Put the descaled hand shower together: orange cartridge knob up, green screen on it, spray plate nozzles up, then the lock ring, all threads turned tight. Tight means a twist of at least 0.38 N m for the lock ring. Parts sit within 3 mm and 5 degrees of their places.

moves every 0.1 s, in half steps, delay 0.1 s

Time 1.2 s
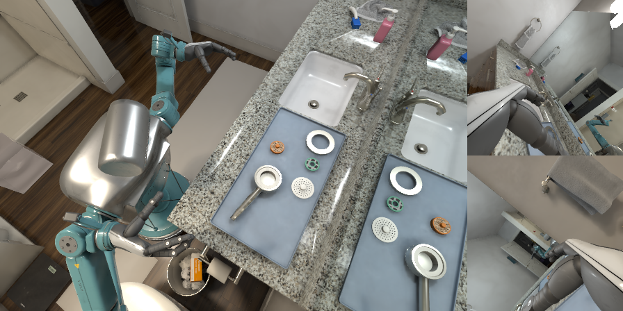C563 R464628278578491562562502422096t515488623i521606624m504606625e418681216 L486645414570509429430489429096t515512623i521394624m504394625e416697470

hold
R498496501 L498496501e493496500
R497486502e504492507 L497488502e476482499
R494474502e507486512 L496476500e464466499
R494462502499500498500e504478514 L496464500499500498500e463452502
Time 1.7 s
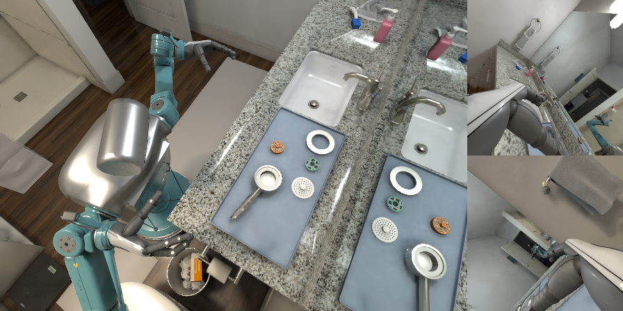C563 R464626278578491562562502422096t515488623i521606624m504606625e419680217 L485643414570509429430489429096t515512623i521394624m504394625e414695470

R498456501e500470514 L497454502e469442503
R498444501e499462517 L497444502e473434505
R497446502e498464515 L498448501e478434507
R500452500e495466515 L500452500e483438506
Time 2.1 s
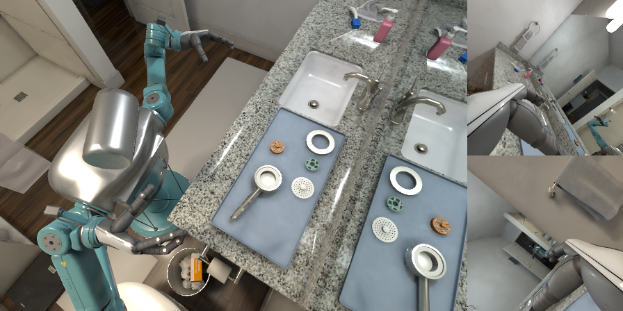C563 R462615279578491562562501422096t515488623i521606624m504606625e419674220 L484633414570508429430489429096t515512623i521394624m504394625e407683470

R502456499e493470511 L500454500e483442506
R500460500e492472510 L500458500e485446507
R500460500e492472510 L500460500e487448506
R500460500e492472510 L500460500e488450507
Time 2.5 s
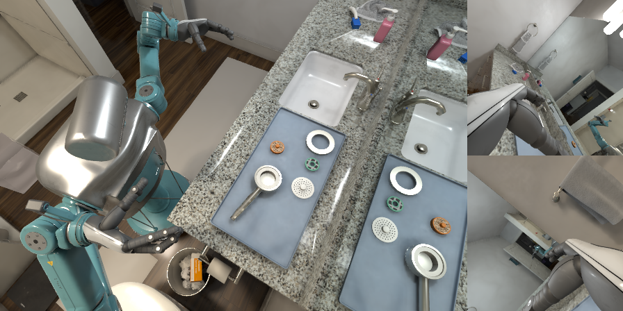C563 R462606279578491562562501422096t515488623i521606624m504606625e418667223 L484623414570508429430489430096t515512623i521394624m504394625e403670472

R500458500e493470511 L500460500e490448506
R502458499e493470511 L502458499e490446506
R502460499e493472511 L502460499e490448506
R502462499e493472511 L502460499e492448505
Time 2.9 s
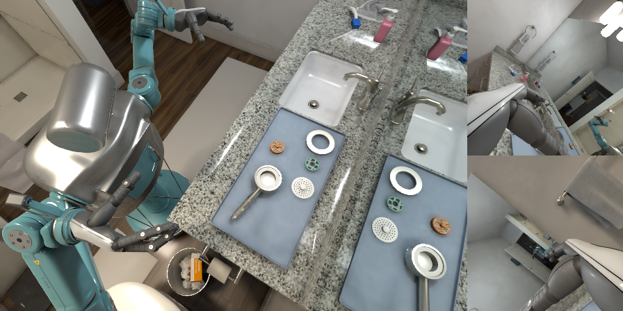C563 R463597279578491562562501422096t515488623i521606624m504606625e416660225 L485615414570508429430489430096t515512623i521394624m504394625e401659473

R500462500e494472513 L500460500e493450507
R500460500e494470513 L500460500e493448507
R502456499e495468515 L502458499e493444507
R503456498e498468515 L503456498e494440506
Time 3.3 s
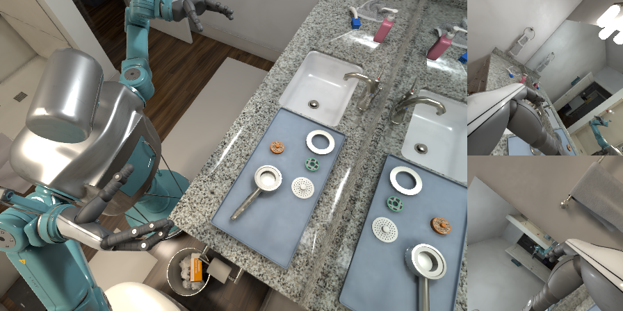C563 R463589278578491562562501422096t515488623i521606624m504606625e415654228 L485606414570508429430489430096t515512623i521394624m504394625e400648475

R504460500e500470519 L504458500e493442504
R504468500e499478517 L504466500e490448504
R504478500501500502500e501488516 L502478499501500502500e489458505
R503490498e507498515 L502490499e491474501
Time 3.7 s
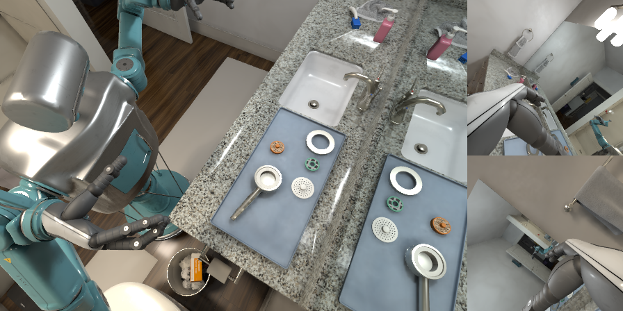C563 R464581278578491562562501422096t515488623i521606624m504606625e415648231 L485598414570508429430489430096t515512623i521394624m504394625e398636476

R503498498e508502509
hold
hold
hold
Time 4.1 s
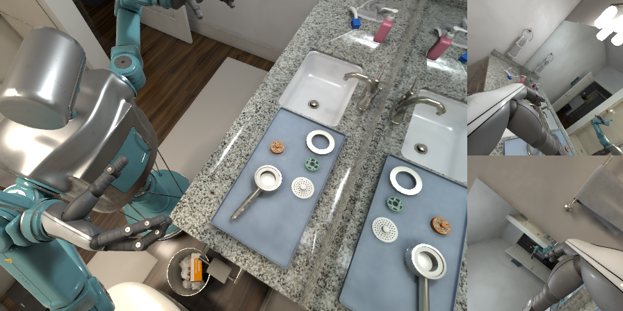C563 R464581278578491562562502422096t515488623i521606624m504606625e416648233 L486598414570509429430489429096t515512623i521394624m504394625e397633476

hold
B503504493
B510511477
B519519459
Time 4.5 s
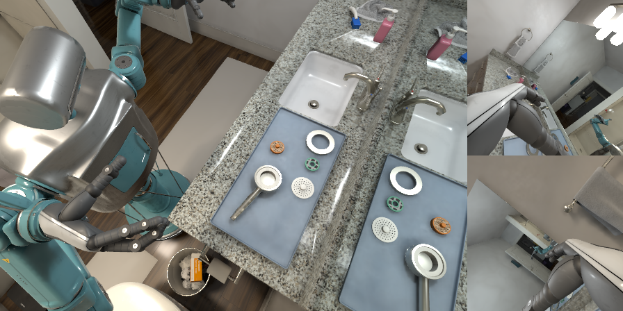C563 R464580277579491561561502421096t515488623i521606624m504606625e416648233 L487597413569509428429489431096t515512623i521394624m504394625e399633476

B524525448
B525526446
B521522454
B514514470
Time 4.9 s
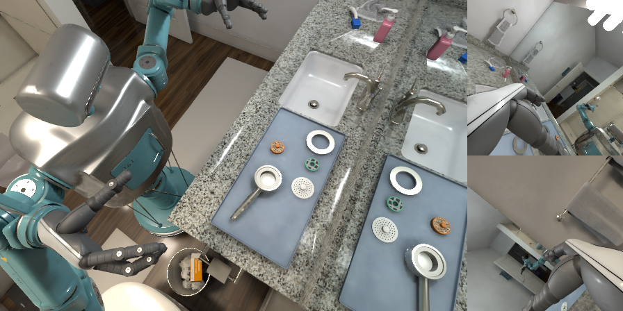C563 R465581270587491548548502412096t515488623i521606624m504606625e411648233 L509598400557509418419488442096t515512623i521394624m504394625e428633476

B505505488
hold
hold
hold
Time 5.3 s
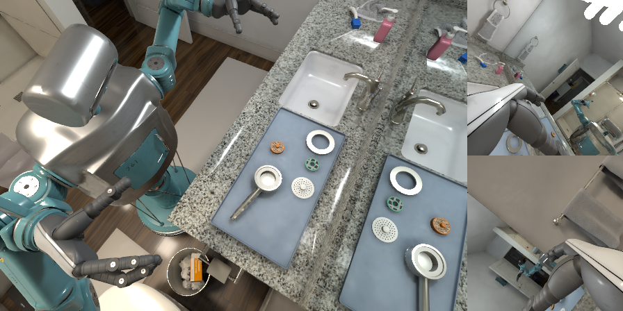C563 R465580267589491545545502411096t515488623i521606624m504606625e409648233 L513597396554509416417489445096t515512623i521394624m504394625e440633474

hold
hold
hold
L500500500
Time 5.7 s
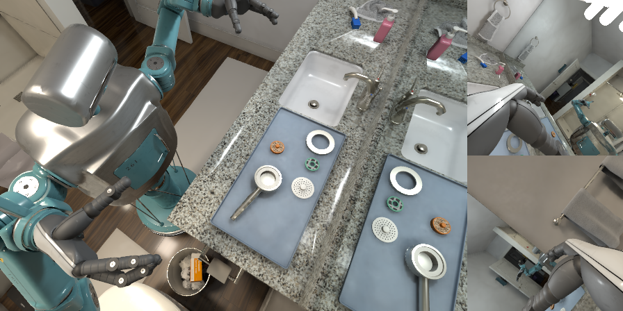C563 R465580267589491545545502411096t515488623i521606624m504606625e409648233 L513597396554509417417489445096t515512623i521394624m504394625e439633474

L508506497503502501500
L519518493508506505500e521504499
R500500500 L532534487514510508500e542516499
L546552476520516509500e559522496
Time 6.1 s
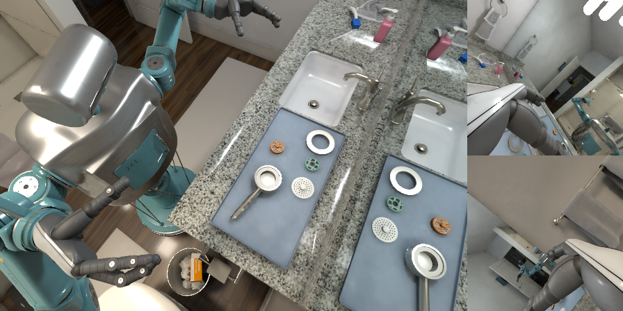C563 R465580267589491545545502411096t515488623i521606624m504606625e409648233 L516600395552513415416489447096t515512623i521394624m504394625e441633474

L556570462528520511500e572520490
L560586448536526513500e585518482
L558602435544532513500e594520474
L552612422549538510500e594518469
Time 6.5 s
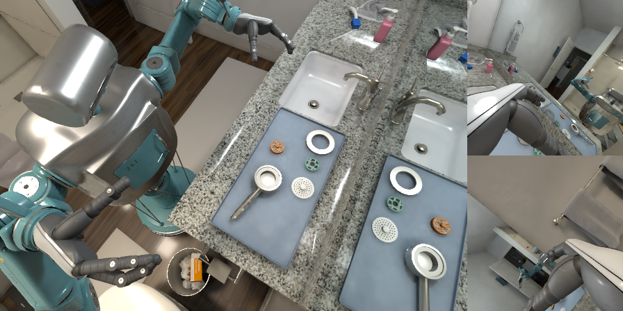C563 R465580267589491545545502411096t515488623i521606624m504606625e409648233 L527617386535536413409493460096t515512623i521394624m504394625e455637472

L541620415552542507500e593512460
L528620414553544505500e589506453
L516614421553542502500
L507604432549540500500
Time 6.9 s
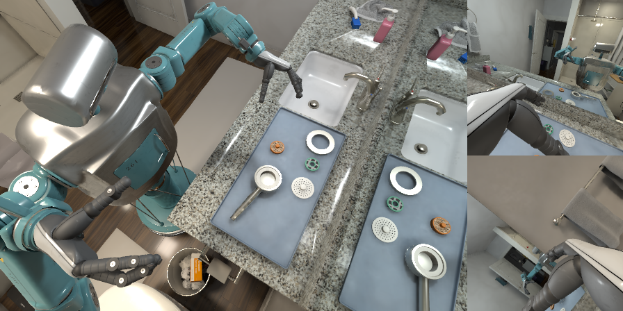C563 R465580267589491545545502411096t515488623i521606624m504606625e409648233 L533643369508567427401499488096t515512623i521394624m504394625e475640464

Re500500500 L500586448541536498500e553498457
L497566462532528499500e541494467
L497540476521518499500e524494478
L498522489512508500500
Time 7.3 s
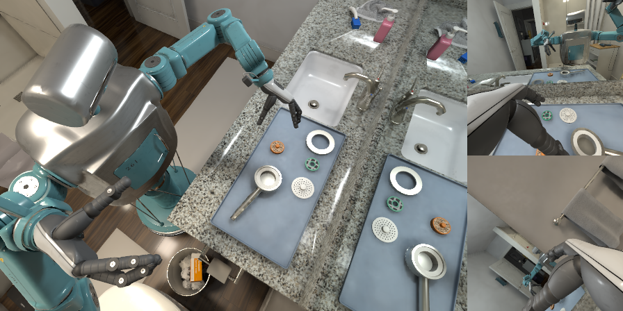C563 R465580267589491545545502411096t515488623i521606624m504606625e409648233 L533660359494585448401500512096t515512623i521394624m504394625e486640455

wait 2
L500500500
hold
Lm500501500
Li498500500m500515500
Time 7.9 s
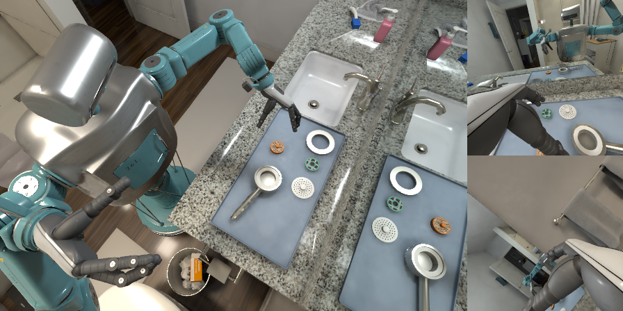C563 R465580267589491545545502411096t515488623i521606624m504606625e409648233 L532662358493587451401500514096t515512623i521394624m504394625e488640453

Li496500500m500547485
Li495500500m501554465
Lm502540454
Li498500500m502517465
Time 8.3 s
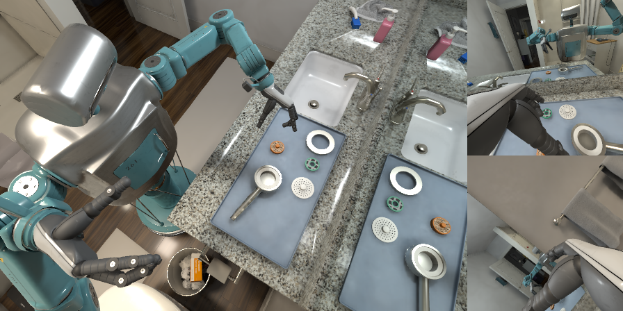C563 R465580267589491545545502411096t515488623i521606624m504606625e409648233 L532662358493587451401500514080t515512623i517394624m504440610e488640453

hold
hold
hold
L504520502500492500500t500495501i500505501
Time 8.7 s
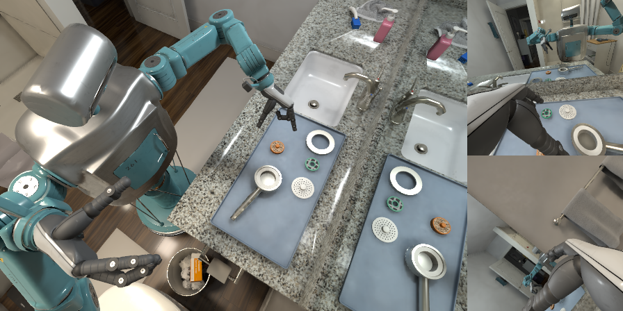C563 R465580267589491545545502411096t515488623i521606624m504606625e409648233 L532662358493587451401500514072t515512623i516395624m506456575e488640453

L507544507502484499500t500489501i500511501
L511566510503476498500t500487501i500512501
L514578510503470498500t500489499i500513495
L515586512503466498500t500489493i500513487
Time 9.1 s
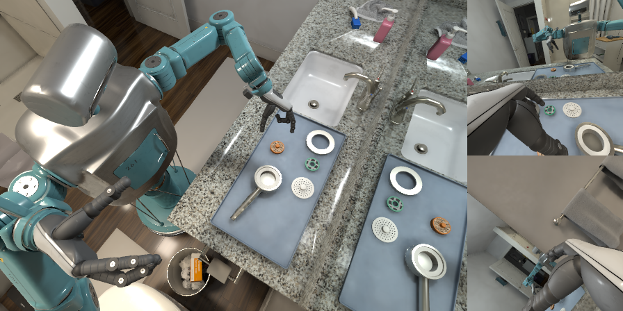C563 R465580267589491545545502411096t515488623i521606624m504606625e409648233 L534670360499587451400500503056t515502624i516405625m506456575e488641453

L515588512505466497500t500488485i500513483
L515588512505466497500t501490484i501510488
L515588512505466497500t501491489i501510495
L515586512503466498500t501489495i501508499e526520470
